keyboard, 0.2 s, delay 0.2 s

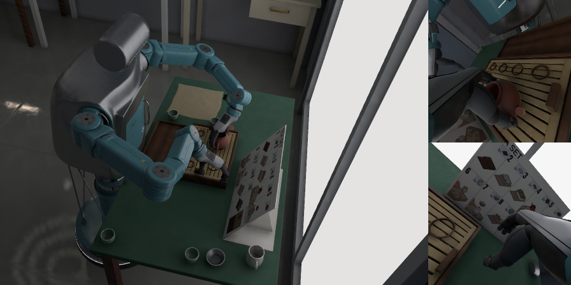R 83 1158 973, 0 100 0, 97 0 -25, 69, tips 15 5 124, 21 88 125, 4 89 125. L 118 1206 1223, 1 100 -2, 67 0 74, 80, tips 16 1 124, 21 -93 125, 4 -94 125. Base. Camera 1280, 6 71 70, 100 -8 0

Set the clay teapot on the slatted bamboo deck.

L> z6 thumb -2 35 1 index 0 -23 -1 middle -1 -15 1
